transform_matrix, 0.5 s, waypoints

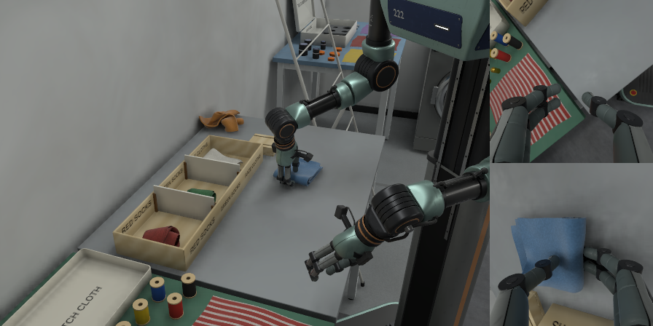R 246 -323 25, -31 -25 -92, 72 57 -40, 33, tips 0 -25 145, 12 25 147, -12 25 146. L 426 170 106, 33 -41 -85, -94 -8 -33, 30, tips 0 24 146, 12 -23 147, -12 -23 147. Base. Camera 854 811 800, -32 -81 -50, -93 37 -1
right matrix: -0.622 0.718 -0.312 0.246 0.783 0.570 -0.248 -0.323 0.000 -0.399 -0.917 0.025; gripper: 0.033; thumb: 0.000 -0.025 0.145; index: 0.012 0.025 0.147; middle: -0.012 0.025 0.146
left matrix: -0.071 -0.940 0.335 0.426 -0.908 -0.078 -0.412 0.170 0.413 -0.333 -0.848 0.106; gripper: 0.030; thumb: 0.000 0.024 0.146; index: 0.012 -0.023 0.147; middle: -0.012 -0.023 0.147
base: 0.000 0.000 0.000

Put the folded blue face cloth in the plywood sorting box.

right matrix: -0.622 0.694 -0.362 0.242 0.783 0.552 -0.285 -0.325 0.002 -0.461 -0.887 0.025; gripper: 0.000; thumb: 0.000 -0.009 0.141; index: 0.012 0.012 0.144; middle: -0.012 0.012 0.144
left matrix: -0.071 -0.940 0.335 0.426 -0.908 -0.078 -0.412 0.170 0.413 -0.333 -0.847 0.107; thumb: 0.000 0.023 0.146
base: 0.000 0.000 0.001
